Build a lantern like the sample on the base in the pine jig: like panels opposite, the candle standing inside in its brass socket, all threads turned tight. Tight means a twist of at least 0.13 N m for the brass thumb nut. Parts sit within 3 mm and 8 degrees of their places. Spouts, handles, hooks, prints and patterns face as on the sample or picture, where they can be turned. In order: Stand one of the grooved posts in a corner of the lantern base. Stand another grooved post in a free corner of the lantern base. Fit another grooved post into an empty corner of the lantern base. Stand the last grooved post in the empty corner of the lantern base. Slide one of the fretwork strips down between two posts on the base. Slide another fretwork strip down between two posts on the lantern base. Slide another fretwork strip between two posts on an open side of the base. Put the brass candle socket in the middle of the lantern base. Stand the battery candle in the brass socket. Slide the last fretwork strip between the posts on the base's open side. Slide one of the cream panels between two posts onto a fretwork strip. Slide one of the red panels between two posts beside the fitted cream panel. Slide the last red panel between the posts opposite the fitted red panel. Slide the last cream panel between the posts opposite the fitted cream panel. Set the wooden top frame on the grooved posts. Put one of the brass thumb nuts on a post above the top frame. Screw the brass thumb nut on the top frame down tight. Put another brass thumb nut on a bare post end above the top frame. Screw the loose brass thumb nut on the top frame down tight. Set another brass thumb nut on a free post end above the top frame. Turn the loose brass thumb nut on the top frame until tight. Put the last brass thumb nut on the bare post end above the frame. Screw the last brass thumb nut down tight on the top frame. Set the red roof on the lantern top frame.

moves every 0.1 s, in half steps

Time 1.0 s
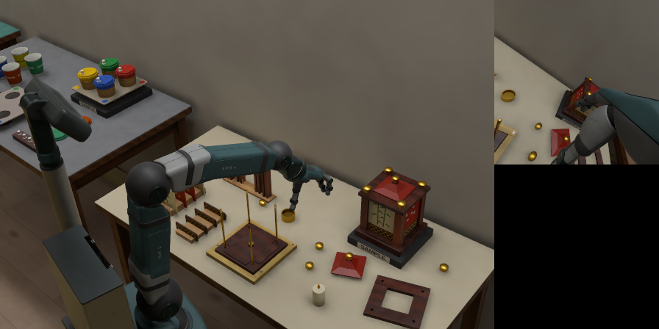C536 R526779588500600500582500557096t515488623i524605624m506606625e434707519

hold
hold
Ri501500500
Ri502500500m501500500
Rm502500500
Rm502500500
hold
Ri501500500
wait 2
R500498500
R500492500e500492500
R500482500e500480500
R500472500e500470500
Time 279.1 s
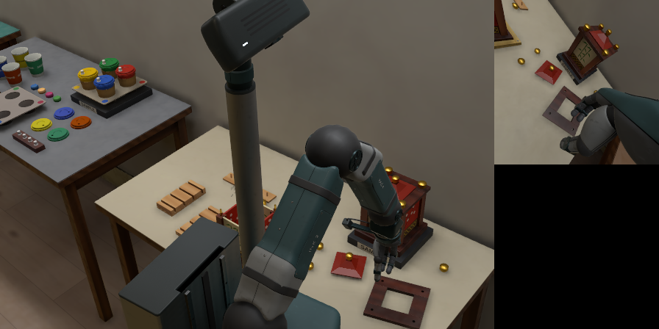C536 R568796531487594470550533580046t515516625i524578626m506578626e529664479

R544570561517490482500
R543572563517490482500
R544574561517490482500
R544574561517490480500
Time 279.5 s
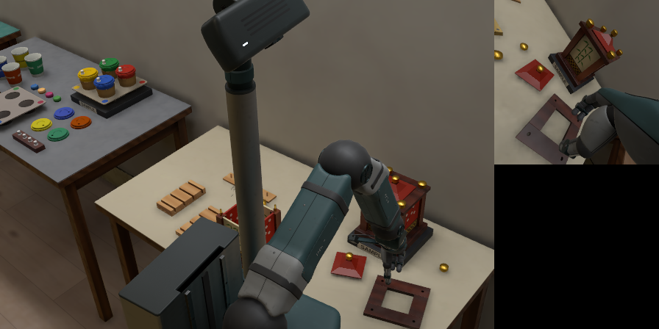C536 R578811544501598480547518587050t515514624i524580625m506580626e536679488

R544574561517490480500
R542572559517490480500
R537570552515492482500
R528564542512494486500
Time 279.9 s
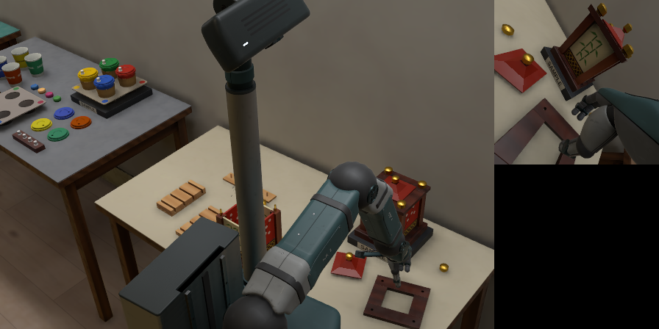C536 R586825555513599489543505590050t515514624i524580625m506580626e540697495

R517550525507496491500
R505534511
R500516502
R500506500
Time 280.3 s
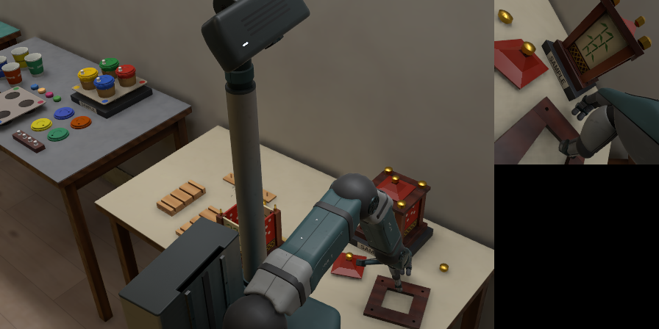C536 R589832558517598492541500591050t515514624i524580625m506580626e542706497

hold
hold
hold
R500512500
R500526500
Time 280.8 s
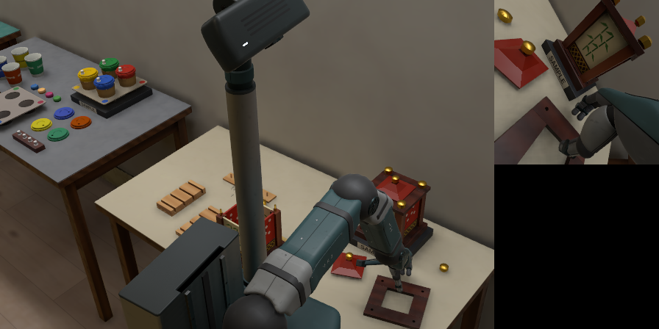C536 R589833558517598492541500591050t515514624i524580625m506580626e542707497

R500530500
R500522500
R498512500
hold
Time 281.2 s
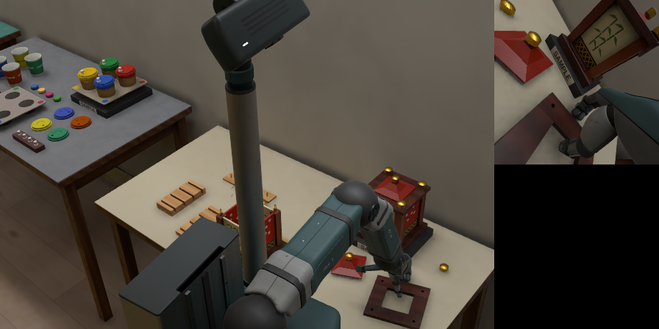C536 R589838558517598492541500591050t515514624i523580625m506580626e542711498

hold
Rt500507500i501494500m500493499
Rt500513500i501488500m500487499
Rt500513500i500488500m500487500
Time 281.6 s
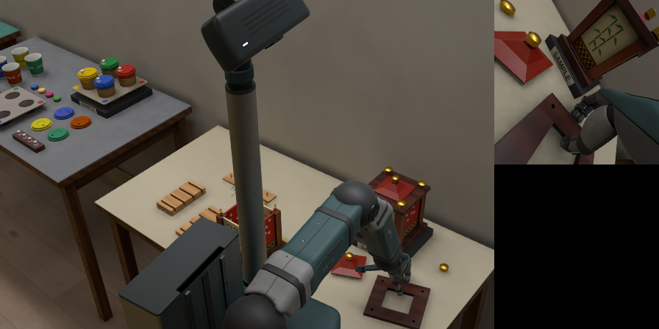C536 R589838558517598493542499591035t515521625i524573625m506571625e542711498

Rt500508500i500488500m500488500
Rt500502499i500498500m500499499
Rt502517495i499494498m500494496
Rt503532489i498489496m500488494
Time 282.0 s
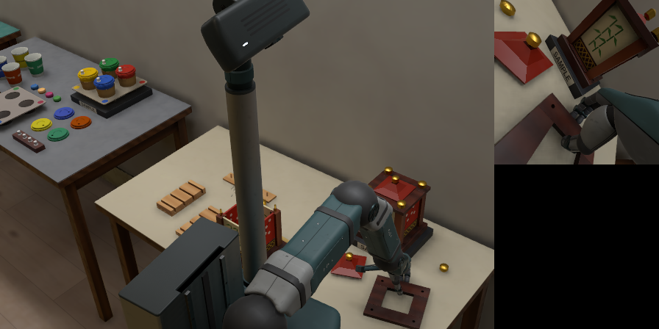C536 R589838558517598493541500591033t515522624i524570625m506570625e542711498

Rt504540484i497482494m499482492
Rt504538485
Ri498481494m499480492
hold
hold
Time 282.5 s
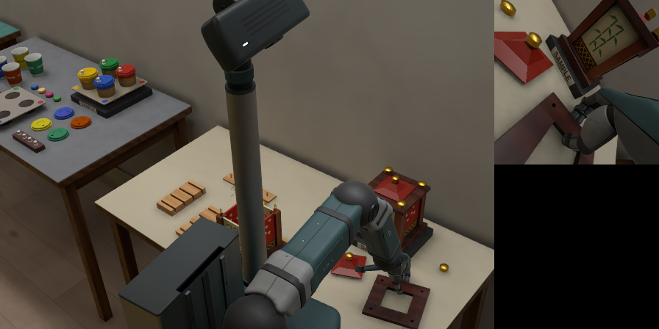C536 R589838558517598493541500591031t516524624i524570625m506570625e542711498

hold
R501492496
R501478496
R502446500
R500418500
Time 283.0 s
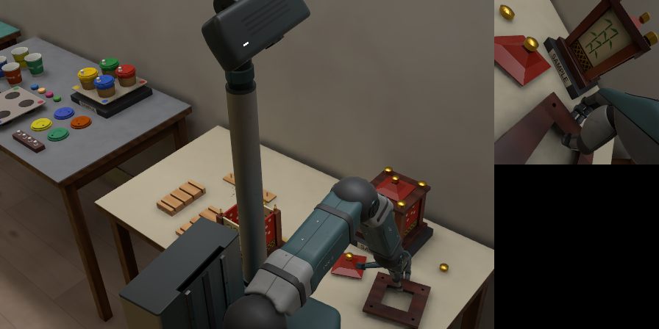C536 R589833558517598492542500591031t516524624i524570625m506570625e542706497

R500398500
R500392498
R500390500
R500390500
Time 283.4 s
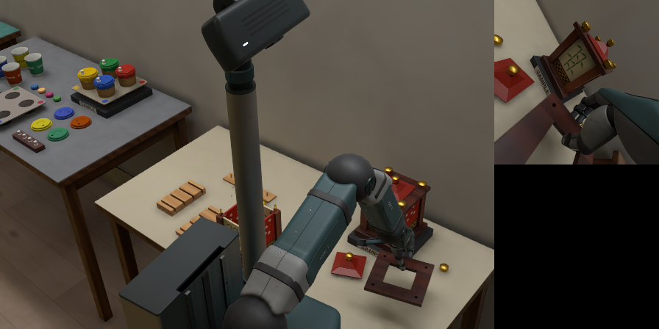C536 R589811558517598493541500591031t516524624i524570625m506570625e538688493

R500392500
R502398498t502538485m500481493
R500422498
R500448500
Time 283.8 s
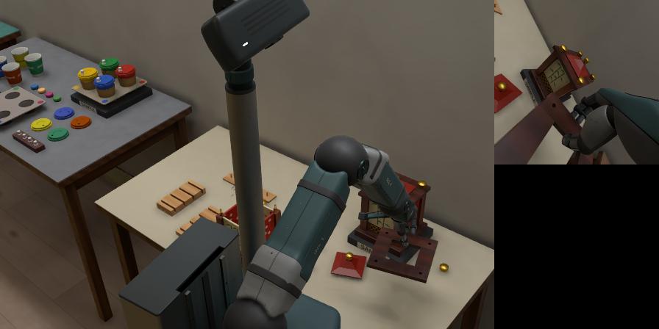C536 R589790558517598493541500591031t514524624i524570625m507570625e533674486

R500476500
hold
hold
hold
B497500500
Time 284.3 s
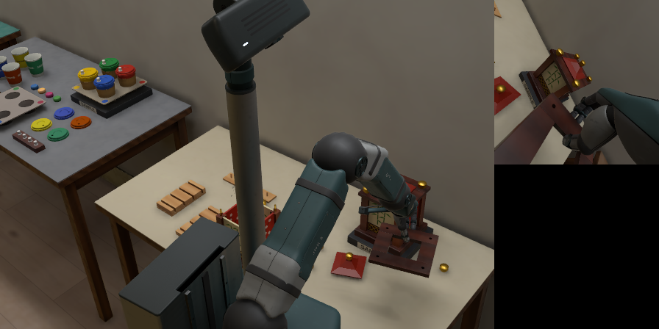C536 R589787558517598492541500591031t514524624i524570625m507570625e532673485

B491500499
B483500497
Rt505537485m498480492 B476500496
B470500495
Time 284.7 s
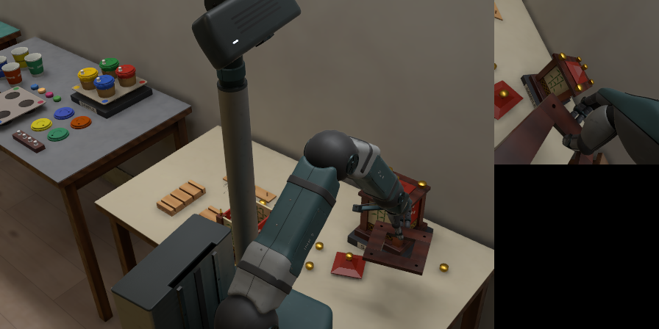C536 R584788561517598492542500591031t514524624i524570625m507570625e528673489

B464500494
B458500493
B452500493
B446500492
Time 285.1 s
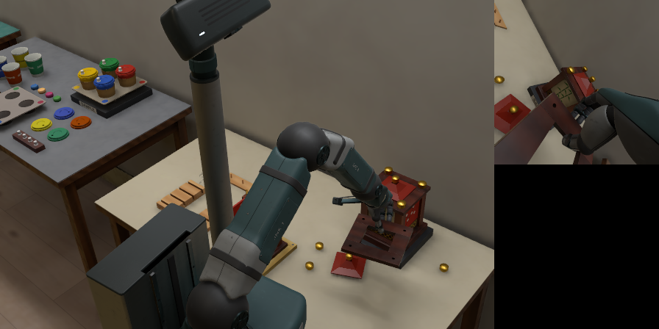C536 R574788568517598492543500590031t515524624i524570625m505570625e514673498

B442501491
B438501490
B434501491
B431501492
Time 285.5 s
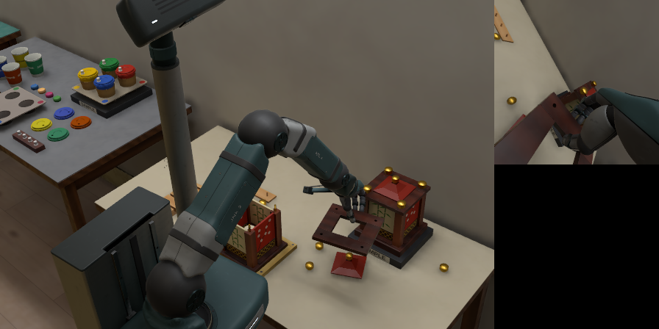C536 R555788581516598492546500589031t515524624i524570625m505570625e495673512

B429501491
B427501490
B425501490
B425501490
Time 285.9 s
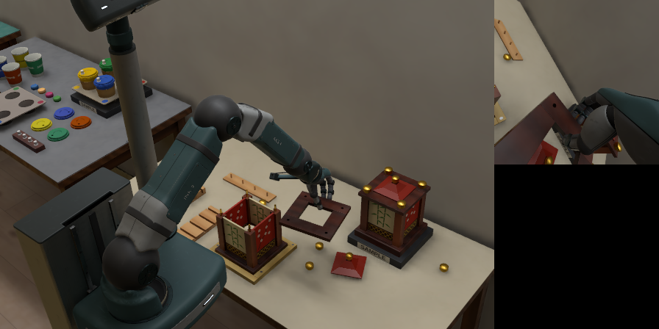C536 R534788597516598491549500587031t515524624i524570625m505570625e472673529

B425501490
B426501490
B428501490
B430500491
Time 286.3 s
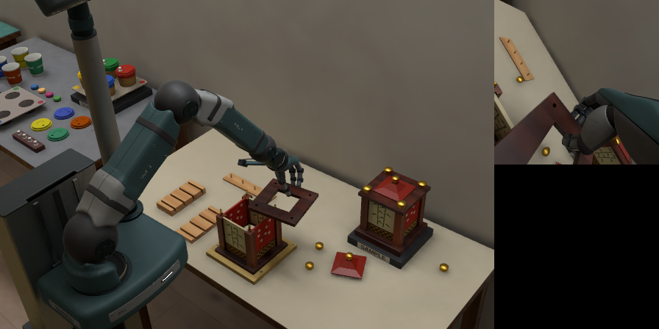C536 R513788613516598490552500586031t515524624i524570625m505570625e449673548

B432500491
B436500490
B440501489
B444501491
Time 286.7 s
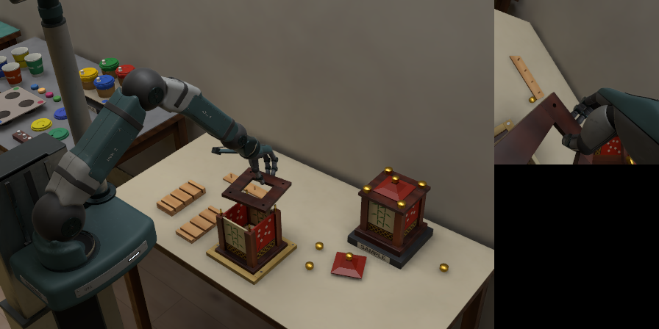C536 R495788628516598490554500584031t515524624i524570625m505570625e429673564

B449500493
B454500496
B460500495
B466500494
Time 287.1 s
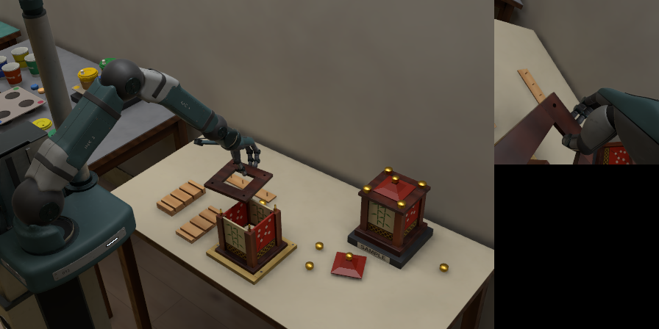C536 R482788640516598490555500583031t515524624i524570625m505570625e415673577

B474500495
B480500496
B486500498
hold
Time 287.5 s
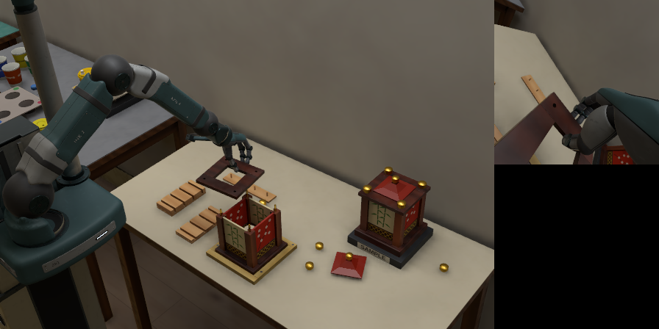C536 R477788644516598490556500583031t515524624i524570625m505570625e409673583

hold
hold
hold
hold
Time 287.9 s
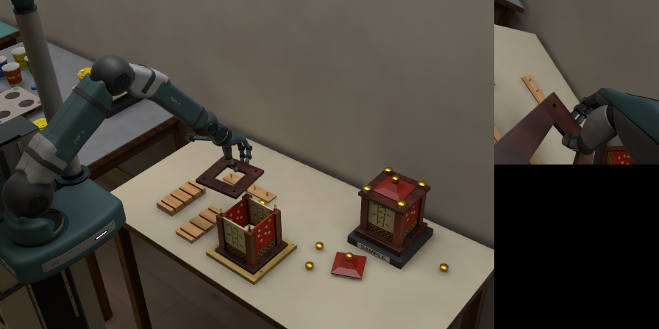C536 R477788645515598490556500583031t515524624i524570625m505570625e409673583

hold
hold
hold
hold
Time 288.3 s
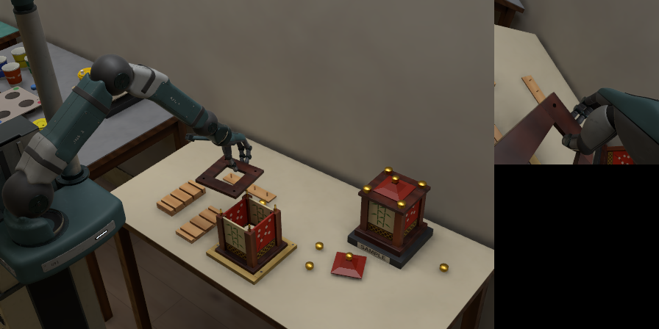C536 R477788645515598490556500583031t515524624i524570625m505570625e409673583

R509498483500502500500
R518496462500506498500
R529494440500510498500
R539494423498512498500
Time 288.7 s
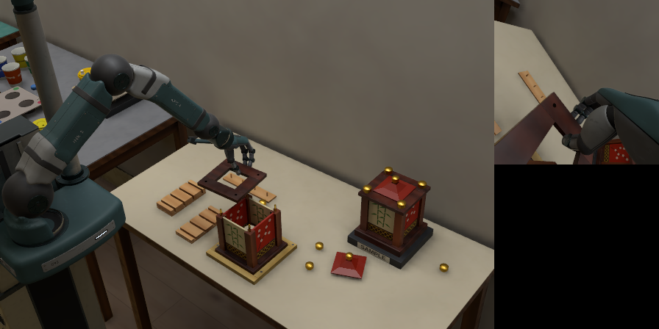C536 R480787638516598489559499580031t515524624i524570625m505570625e410671580

R543494415498514498500
R543496413498514498500
R540496421498512498500
R534500432498510498500
